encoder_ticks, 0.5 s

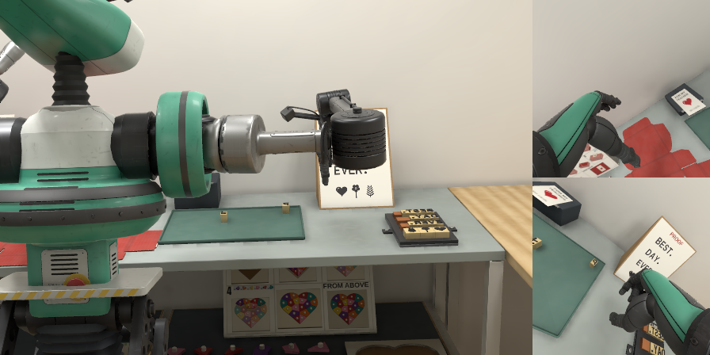R joints 96 105 -81 113 87 -56 10, 453 -481 131, 1 1 -100, 100 -1 1, 24, tips 15 20 125, 15 74 126, 7 44 74, -10 40 66, -21 39 59. L joints 115 15 -55 73 59 -108 46, 587 51 401, 0 0 -100, -100 0 0, 96, tips 15 12 123, 21 -106 124, 4 -106 125, -13 -107 122, -28 -104 102. Torso joints 186. Base. Camera -1196 -367 551, 97 2 -25, 1 -100 -4
3143,3246,1123,3332,3036,1412,2165,24,15,20,125,15,74,126,7,44,74,-10,40,66,-21,39,59,3358,2224,1418,2879,2720,824,2570,96,15,12,123,21,-106,124,4,-106,125,-13,-107,122,-28,-104,102,186,0,0,2048

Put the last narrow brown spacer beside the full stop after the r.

done
